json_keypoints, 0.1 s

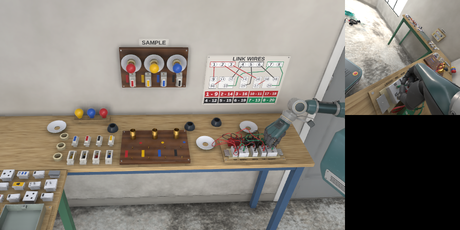R 410 -60 916, 0 5 -100, -5 100 5, 0, tips 17 39 106, 19 54 108, 6 43 74, -10 40 66, -21 39 59. Base. Camera -211 902 1916, 66 -42 -63, -51 -86 3
{"arm": {"points": [410.3, -66.1, 1035.5, 411.0, -70.4, 915.2, 410.0, -50.5, 916.1], "thumb": [17.5, 38.9, 106.1], "index": [19.0, 54.1, 108.1], "middle": [5.9, 43.2, 74.2], "ring": [-9.8, 40.1, 66.0], "little": [-21.4, 38.9, 59.5]}, "base": [0.0, 0.0, 0.000]}

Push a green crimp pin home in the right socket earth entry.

{"arm": {"points": [410.0, -66.1, 1034.3, 410.7, -70.5, 914.0, 409.7, -50.5, 914.9], "thumb": [17.5, 41.3, 106.1], "index": [19.4, 49.0, 107.0], "middle": [5.8, 43.7, 74.9], "ring": [-9.9, 40.1, 65.9], "little": [-21.0, 39.3, 59.2]}}
